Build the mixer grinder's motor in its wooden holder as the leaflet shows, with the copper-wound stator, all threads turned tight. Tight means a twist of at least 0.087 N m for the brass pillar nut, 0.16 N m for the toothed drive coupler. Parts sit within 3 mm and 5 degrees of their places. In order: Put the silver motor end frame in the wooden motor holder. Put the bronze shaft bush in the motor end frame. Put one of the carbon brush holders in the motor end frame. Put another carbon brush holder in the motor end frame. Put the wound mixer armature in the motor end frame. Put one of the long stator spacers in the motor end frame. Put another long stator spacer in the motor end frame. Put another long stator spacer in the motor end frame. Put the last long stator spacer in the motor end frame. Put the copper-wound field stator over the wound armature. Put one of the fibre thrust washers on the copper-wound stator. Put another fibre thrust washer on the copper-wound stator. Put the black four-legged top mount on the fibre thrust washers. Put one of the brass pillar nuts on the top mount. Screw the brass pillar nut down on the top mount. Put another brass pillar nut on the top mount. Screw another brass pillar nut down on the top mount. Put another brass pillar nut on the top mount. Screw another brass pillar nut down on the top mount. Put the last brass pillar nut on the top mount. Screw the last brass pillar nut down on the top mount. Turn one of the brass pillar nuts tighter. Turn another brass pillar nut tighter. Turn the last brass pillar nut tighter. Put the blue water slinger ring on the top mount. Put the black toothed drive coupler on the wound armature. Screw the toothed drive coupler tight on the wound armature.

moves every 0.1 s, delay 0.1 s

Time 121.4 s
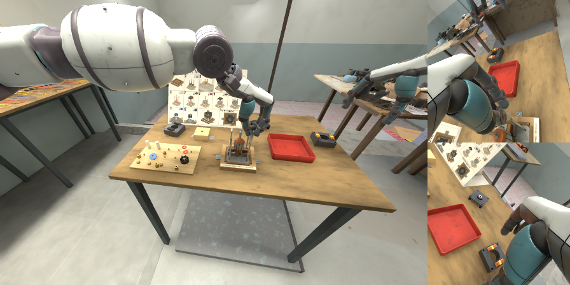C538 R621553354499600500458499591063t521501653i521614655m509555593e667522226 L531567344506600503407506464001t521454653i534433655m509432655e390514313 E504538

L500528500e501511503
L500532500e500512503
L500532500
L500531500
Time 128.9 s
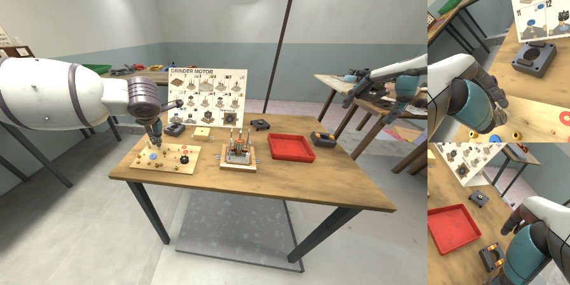C538 R621553354499600500458499591063t521501653i521614655m509555593e667522226 L440593367499600500559500419002t522454653i534432655m509431654e357520288 E504538

L506473499
L515467499e511483506
L530469498e521478515
L543477497501499501500e530480524
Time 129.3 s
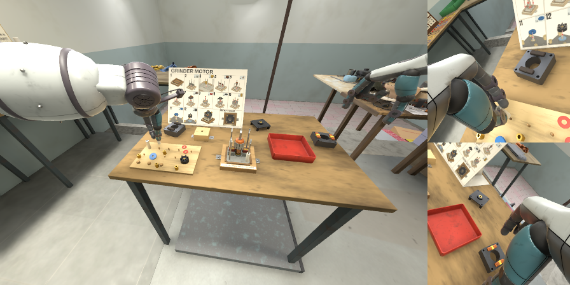C538 R621553354499600500458499591063t521501653i521614655m509555593e667522226 L445582367500600500559500419002t522454653i534432655m509431654e361513291 E504538

L550481497e537483529
L552483497e541483529
L552484497t500495498e542483527
L551484496t500494498i499503499m499503499e543485525
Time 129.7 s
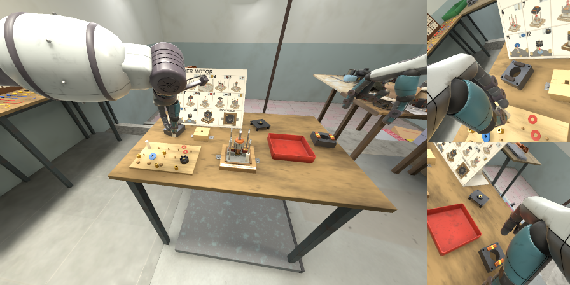C538 R621553354499600500458499591063t521501653i521614655m509555593e667521226 L465574365499600501559502420002t522454653i534432655m509431654e377506302 E504538

L552484496500500501500e544484523
L552483496501500501500m500504499e546484521
L552483496m500503499e546486519
L551483496e547488517
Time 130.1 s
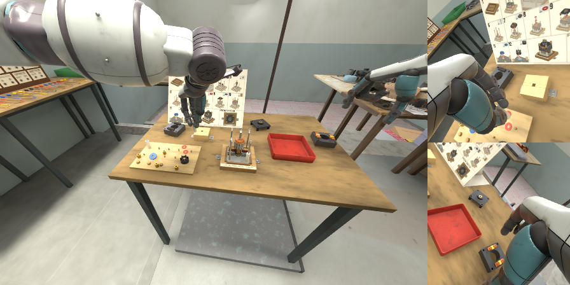C538 R621553354499600500458499591063t521501653i521614655m509555593e667521226 L487567364497600502560503420001t521453653i534432655m509432654e396500312 E504538

L551484496501500500500e548489515
L551484496501499500500e549487512
L552483497e550488510
L552483497501500500500e550489508
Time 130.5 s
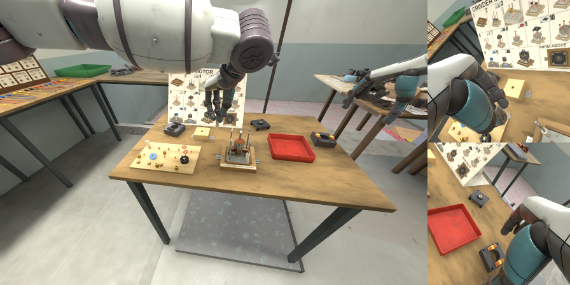C538 R621553354499600500458499591063t521501653i521614655m509555593e667522226 L509560362497600503560504420001t521453653i534432655m509432654e417494317 E504538

L550486496e550491506
L547488496
L536500497
L524513498
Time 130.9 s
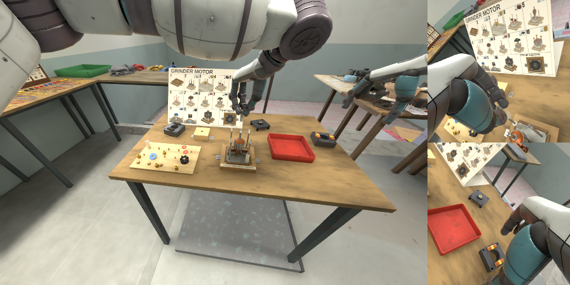C538 R621553354499600500458499591063t521501653i521614655m509555593e667522226 L530554360497600503560505420001t521453653i534432655m509432654e435492320 E504538

L512519500
L504516501t500496499m500502499
L500509500
L499504499
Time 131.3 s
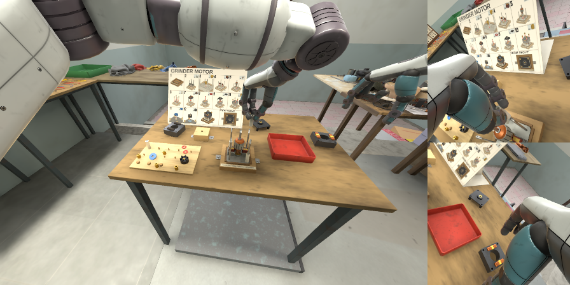C538 R621553354499600500458499591063t521501653i521614655m509555593e667522226 L534561360497600503560504420001t521454653i534432655m509432654e439496321 E504538

Li499502499
L500500500
L500500500500499501500
L499503501e502497499
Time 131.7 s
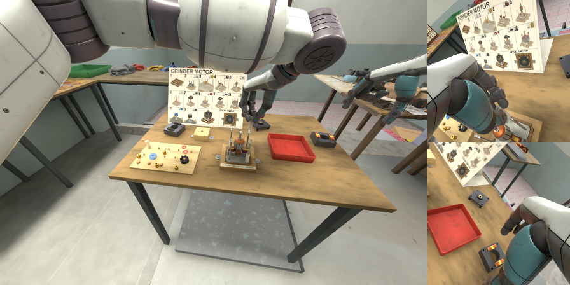C538 R621553354499600500458499591063t521501653i521614655m509555593e667522226 L534561360497600504560505420001t521454653i533431654m509432654e439496321 E504538

L499506501
L500507500
L500507500
L500504500
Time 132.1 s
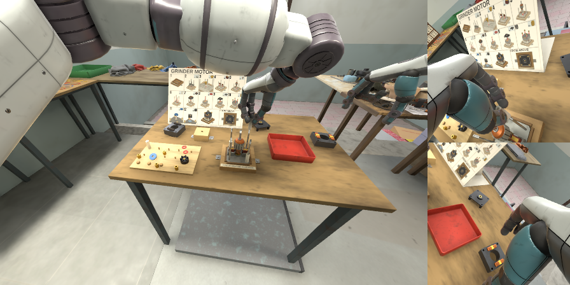C538 R621553354499600500458499591063t521501653i521614655m509555593e667522226 L534564360496600504561505421001t521454653i533431654m509432654e439497322 E504538

hold
hold
L500505500
L500512500
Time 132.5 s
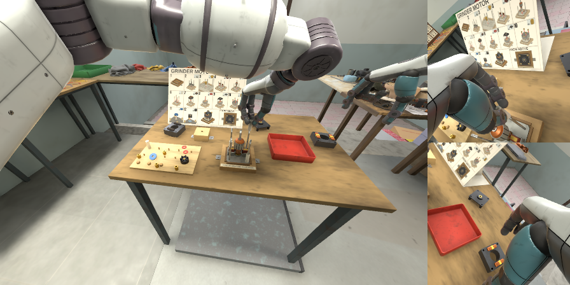C538 R621553354499600500458499591063t521501653i521614655m509555593e667522226 L534565360496600504561505421001t521454653i533431654m509432654e439497322 E504538

L500522500
L500529500e501514505
L500533500e502514505
L500532500e502514505
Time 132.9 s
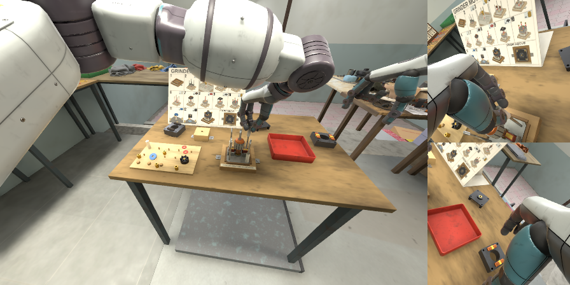C538 R621553354499600500458499591063t521501653i521614655m509555593e667522226 L534574360496600504561505421001t521454653i533431654m509432654e440502324 E504538

L500531500e502515505
L500529500e502516505
L500521501e501510503
L500513501m500501499e500506502
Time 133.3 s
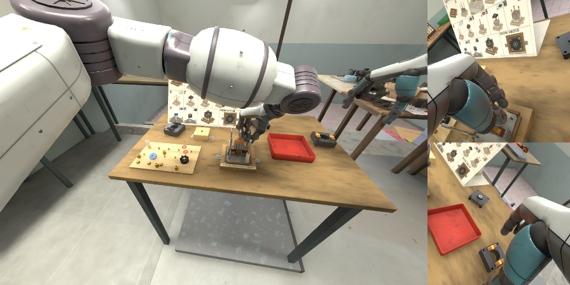C538 R621553354499600500458499591063t521501653i521614655m509555593e667522226 L534587360496600503561505421001t521454653i533431654m509432654e441508326 E504538

L500506500t500498500i500500499m500499500
Lt500503500i500496500m500495500
Lt500506500i500493500m500493500
Lm500493500
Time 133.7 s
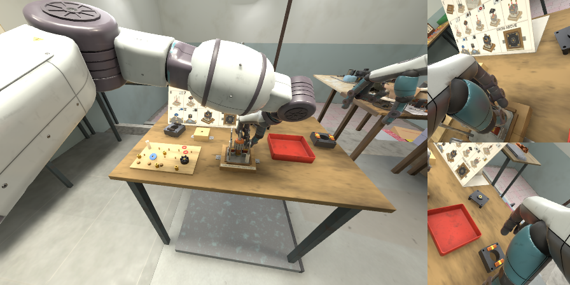C538 R621553354499600500458499591063t521501653i521614655m509555593e667522226 L534590361496600504561505421005t521455653i534429654m509430654e441510326 E504538

Li500496500
hold
hold
hold
hold
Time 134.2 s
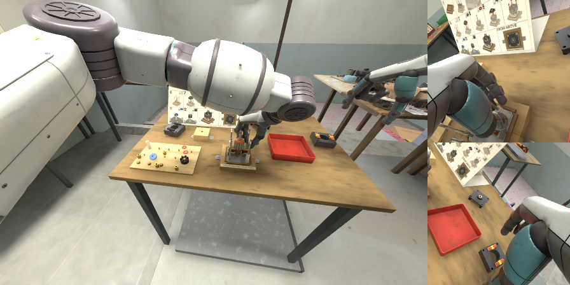C538 R621553354499600500458499591063t521501653i521614655m509555593e667522226 L534590361496600504561505421015t521460653i533424654m509424654e441510326 E504538

L500493500
L500484500
L500469500
L499458500t500503500i500498500m500498500e496476492
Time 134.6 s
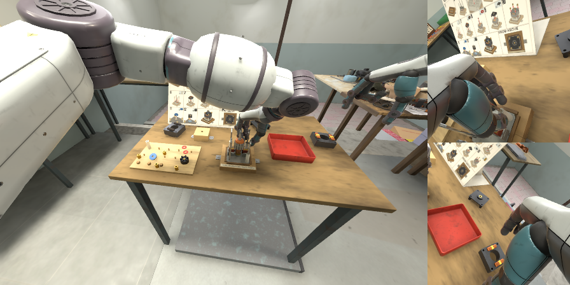C538 R621553354499600500458499591063t521501653i521614655m509555593e667522226 L534583360496600504561505421015t521460653i533424654m509424654e440507325 E504538

L498451500
L496453501
L485467505500499500500
L472483509e474491494
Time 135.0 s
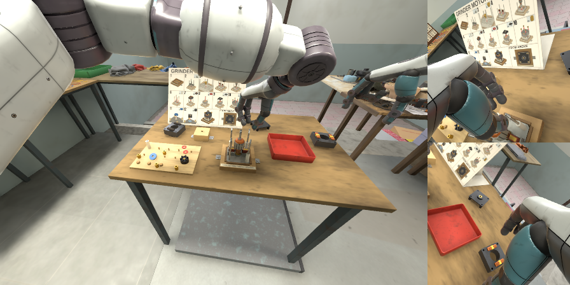C538 R621553354499600500458499591063t521501653i521614655m509555593e667522226 L531564361497600504561505421020t521462653i533422654m509422654e436497322 E504538

L458497513499498500500e464496494
L450504514499497499500e457502494
L447508514499496499500e454508494
L447508515500496500500e455507492
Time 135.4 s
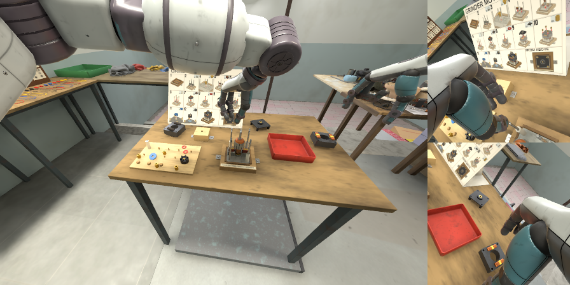C538 R621553354499600500458499591063t521501653i521614655m509555593e667522226 L512564367498600503564504423020t521463653i533422654m509422654e419497319 E504538

L448509514500496500500e458508491
L448508511500496500500e458508489
L447508508499496499500e458509487
L446508507499495499500e457507484
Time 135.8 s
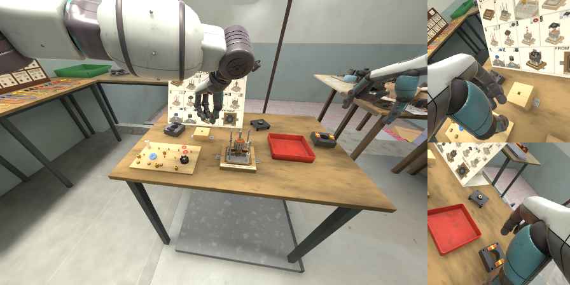C538 R621553354499600500458499591063t521501653i521614655m509555593e667522226 L490568372498600502568503427020t521463653i533422654m509422654e400501314 E504538

L445508504499495500500e459508483
L446508502500495500500e459508481
L447508499500496500500e459509479
L446508497499496500500e459511477
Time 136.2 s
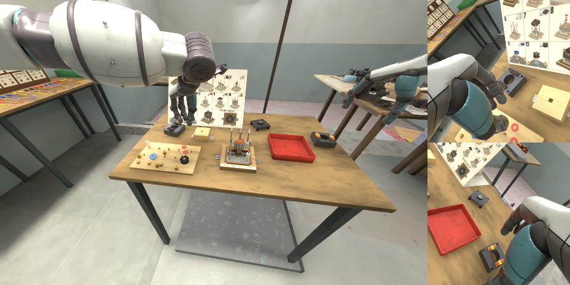C538 R621553354499600500458499591063t521501653i521614655m509555593e667522226 L469571373499600502573502432020t521463653i534422654m509422654e387504308 E504538

L446508495499496500500e460511475
L446508494500496500500e462510473
L447507492500496500500e462511471
L448508492499497500500e463514470
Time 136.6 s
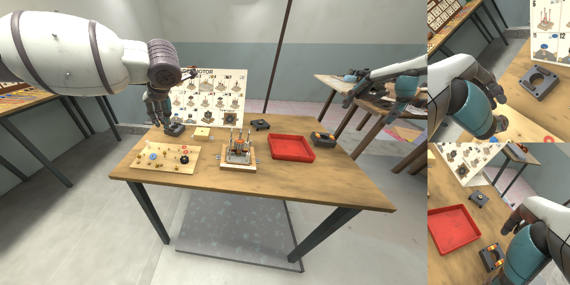C538 R621553354499600500458499591063t521501653i521614655m509555593e667522226 L444575370499600501577501436020t521463653i533422654m509422654e366510294 E504538

L456515494499497500500e469514474
L466522495e478514481
L481522498e487512490
L493517500500499500500e496508498
